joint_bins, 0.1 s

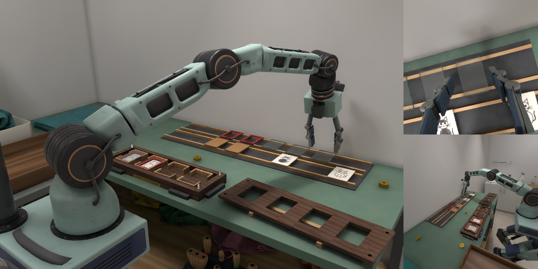R joints 16 65 -11 35 18 65 -25, 765 -227 63, 30 1 -95, 0 -100 -1, 70. Torso joints 258. Base. Camera -336 -601 512, 73 58 -35, 61 -79 -3

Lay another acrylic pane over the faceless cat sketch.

128 132 127 123 127 131 129 130 128 128 128 128
